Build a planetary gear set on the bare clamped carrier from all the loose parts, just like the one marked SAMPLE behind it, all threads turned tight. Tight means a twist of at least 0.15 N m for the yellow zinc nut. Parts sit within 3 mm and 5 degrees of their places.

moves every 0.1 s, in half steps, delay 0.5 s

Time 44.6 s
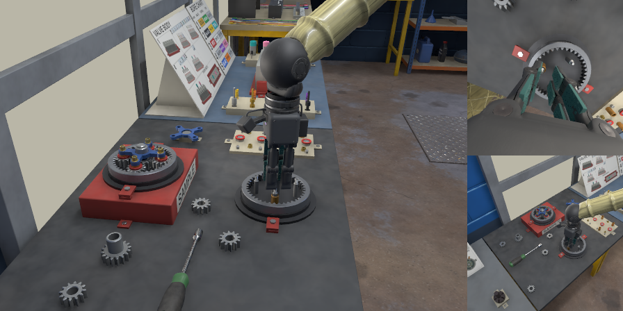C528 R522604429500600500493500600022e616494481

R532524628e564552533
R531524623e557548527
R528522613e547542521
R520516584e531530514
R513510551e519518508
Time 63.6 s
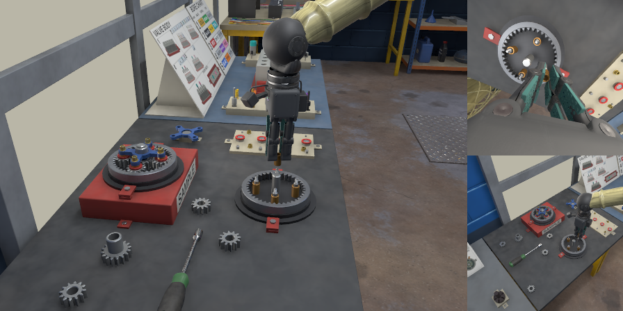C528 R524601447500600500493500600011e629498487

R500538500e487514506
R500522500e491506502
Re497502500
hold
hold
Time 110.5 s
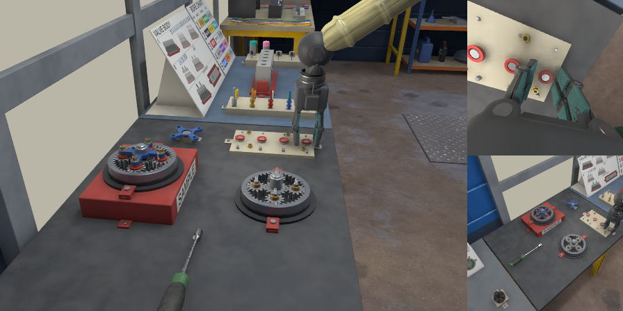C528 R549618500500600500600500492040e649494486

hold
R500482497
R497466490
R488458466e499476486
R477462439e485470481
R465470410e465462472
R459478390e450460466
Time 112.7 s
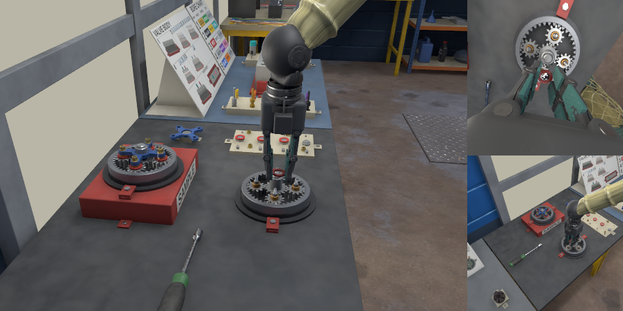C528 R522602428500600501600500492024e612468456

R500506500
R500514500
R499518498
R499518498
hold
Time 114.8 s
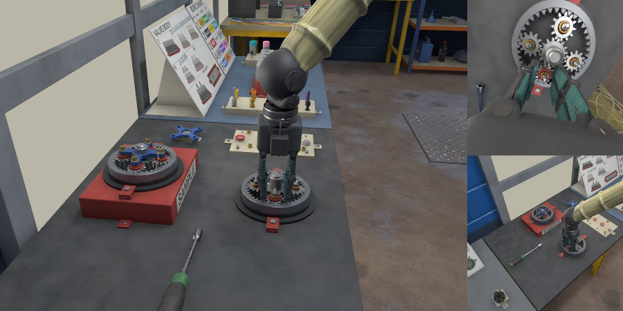C528 R521610426500600500600500492033e606471455

R522508618502494499500e550538550
R520508619502494499500e547538547
R520508619502494499500e545538544
R520508619503494500500e542538541
R520508619503494500500e539538536
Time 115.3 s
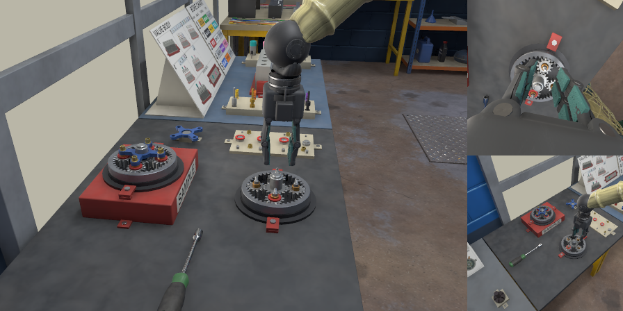C528 R525603449500600499600500496040e621474466

R519508615503494500500e533538532
R516516594502496499500e521534527
R511524573502496499500e509530521
R505528542
R502528516
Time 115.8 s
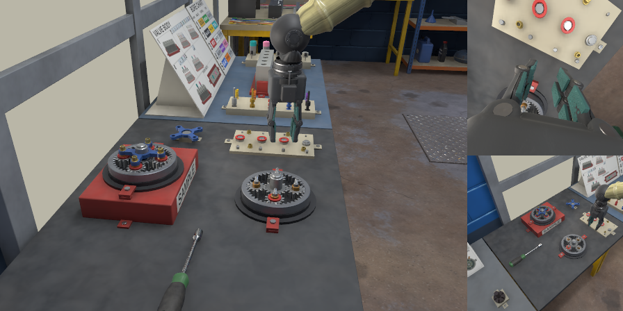C528 R531605481500600499600500502040e635485479

R500518503
R500504500
hold
hold
R499510498
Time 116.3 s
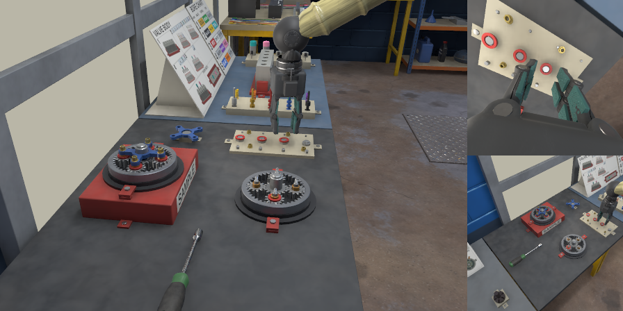C528 R534611501500600499600500505040e640495486

R499522498
R502528499
R502526499
hold
R499502498e502508506
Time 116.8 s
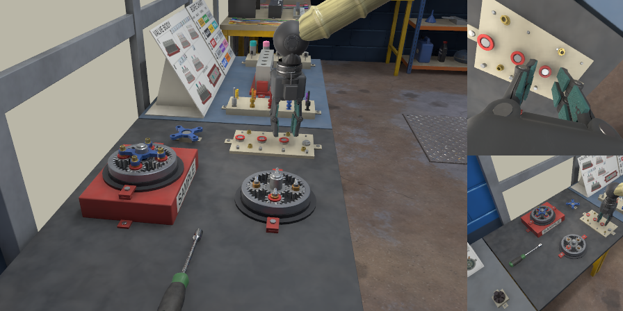C528 R534612502500600500600500505040e639495487

Re507506505
R502500499500500500460
hold
hold
hold
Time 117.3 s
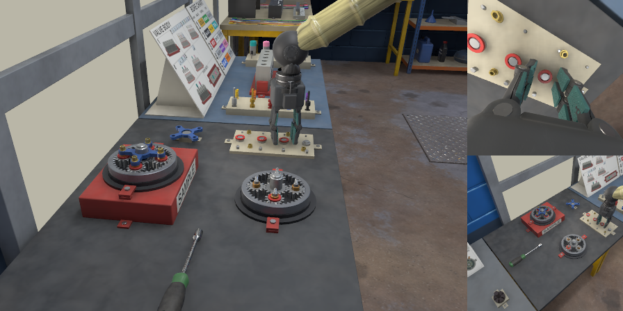C528 R534618502500600500600500505040e637497487

hold
hold
R499484496
R496470485
R492468455
R486472422e487468477
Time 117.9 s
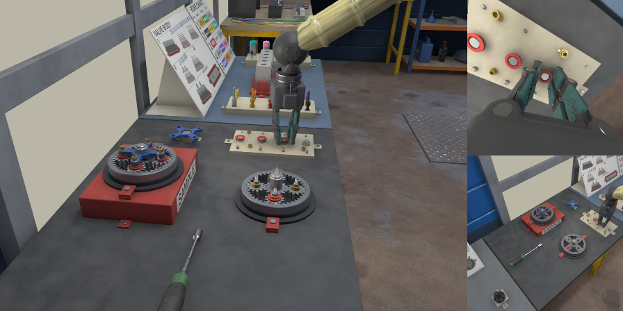C528 R535618502500600500600500505024e637497488

R478474392500502500500e476460470
R475472375e467454462
R477472368e464452457
R477472368e461456454
R478472375e460458455
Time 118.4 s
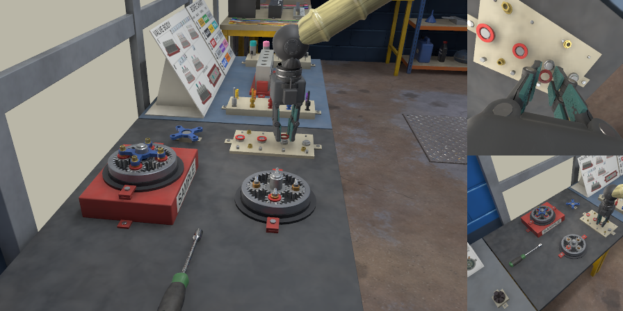C528 R533613495500600500600500505024e637494486

R477478388e461466460
R484496418497502500500e465480472
R490516449e469494484
R495528478e476506496
R498532494e482510504
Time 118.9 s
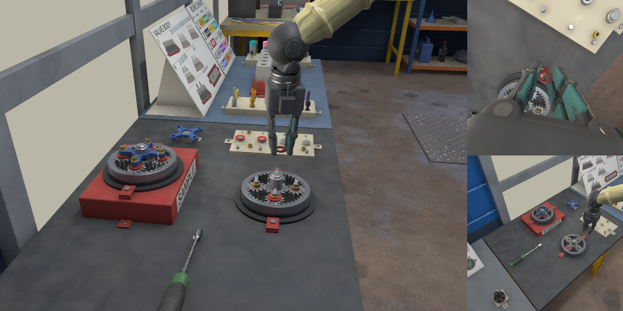C528 R527606462500600501600500504024e628481475

R500522500e491508505
Re497502502
hold
R500498497
R500502497
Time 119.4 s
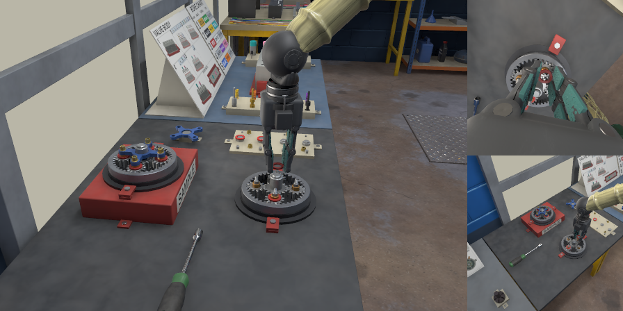C528 R524608447500600500600500503024e619477467

R500508500
R500512500
R500516500
R499516498
R499510498
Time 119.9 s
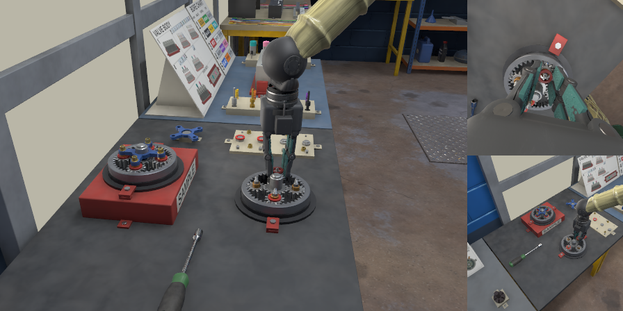C528 R524610446500600500600500503024e617478468

hold
hold
R500500500501500502510
R500500500501500502509
hold
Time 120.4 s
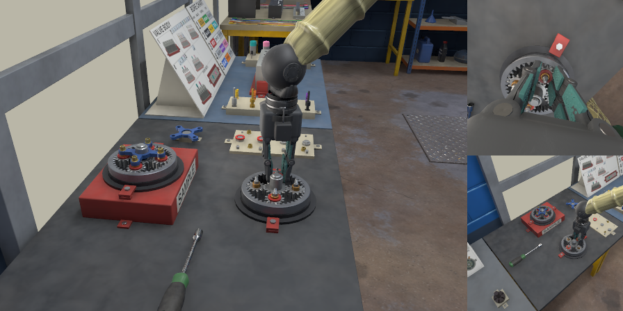C528 R524614446500600500600500503024e615478468

hold
hold
hold
R500486500e512502506
R501472504500498500500
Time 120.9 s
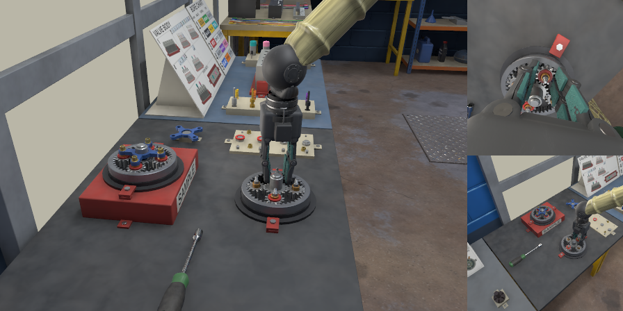C528 R524614447500600500600500503033e615478467

R501460520500492500500
R497460541500486500507
R492478570500476500500e537530540
R490502597500468500500e529550553
R491516614500464500500e526560556
R490518620502462499500e523562551
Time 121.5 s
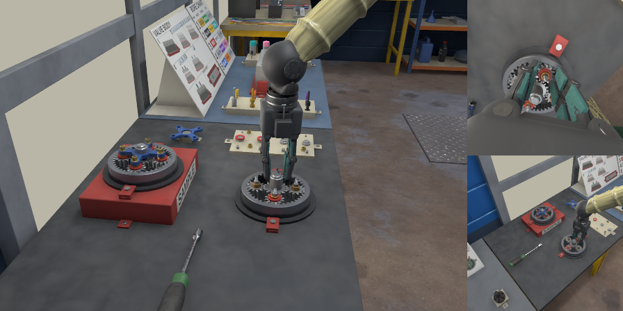C528 R524611447500600500600500504033e617478468

R490516620502460499500e516560546
R491516617503460500500e511556540
R490516610503464500500e509550534
R493514597503468500500e504546528
R495508571503476500500
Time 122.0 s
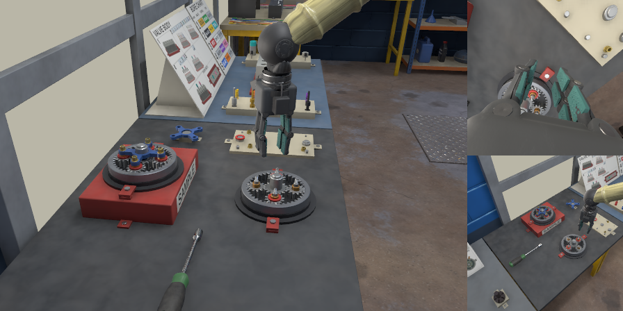C528 R522607468499600499596501527040e626487479

R495504542501486502500
R495500517501494502500
hold
hold
hold
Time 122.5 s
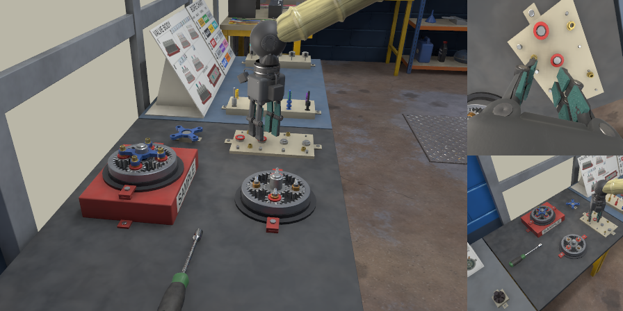C528 R520611498500600499582500558040e629502489

R502510499
R502522499
R502528499
R500522500
R500512497
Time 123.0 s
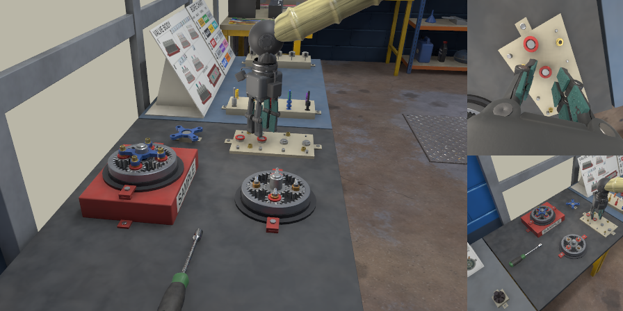C528 R519612504500600500578500563040e629504490

hold
hold
R500498500
R500500500500498500460
hold
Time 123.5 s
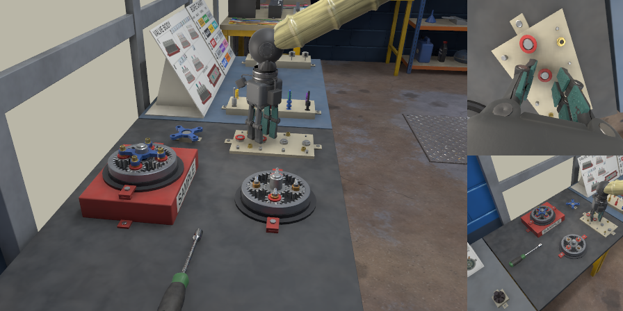C528 R520618504500600500578500563040e628506491

hold
hold
hold
hold
R500486497
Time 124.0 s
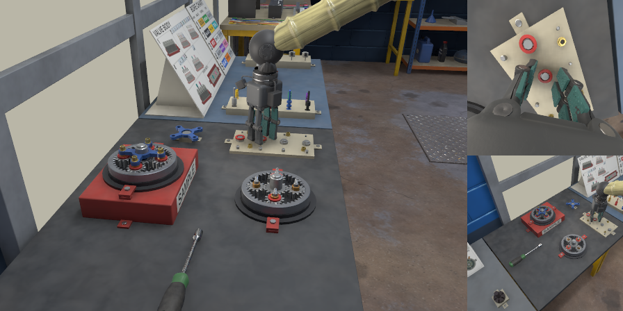C528 R520618504500600500577500563034e628506491

R503474490e510492497
R507470467502494499500e515488496
R511474440502486499500
R515476412500478500500
R518474391500474500500e518472488
R522474383499474498500e516474488
R524474382499472498500e510474487
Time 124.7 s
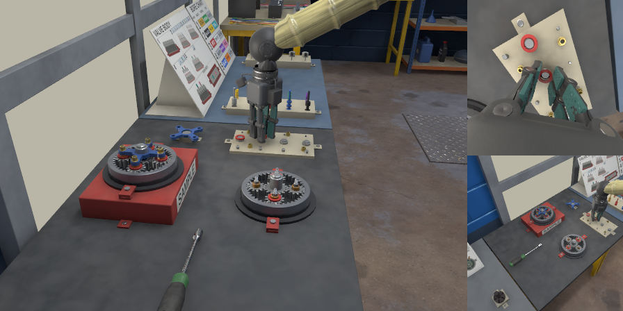C528 R520616503500600500577500564024e629505491

R522476380497472500500e506472485
R522476380497472500500e501472482
R522474380499472498500e495472481
R523476385499472498500e491476482
R521482397499476498500e488476482
